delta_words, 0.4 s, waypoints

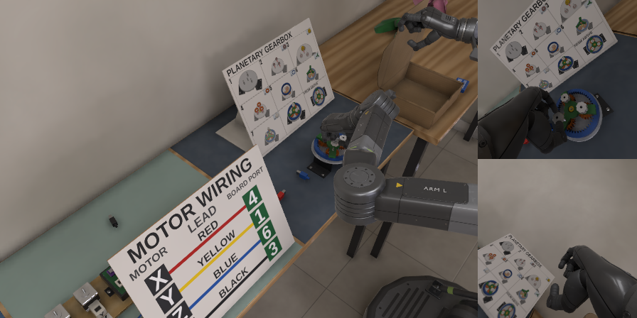R 452 614 1067, -64 67 37, -65 -73 21, 20, tips 17 23 107, 17 71 108, 7 44 74, -10 41 66, -21 39 59. L 276 860 896, 0 100 0, 75 0 -66, 9, tips 18 -30 107, 18 -62 109, 7 -45 62, -10 -43 55, -22 -42 51. Base. Camera 958, 0 72 70, 100 0 0

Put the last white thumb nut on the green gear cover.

R right 0 open 1t500500500i500500500m500500500r500500500l501500499 L left 2 down 1 away 1 cw 1 tipright 1 close 9t500493496i502510495m500500500r500500500l501501500 B500500500
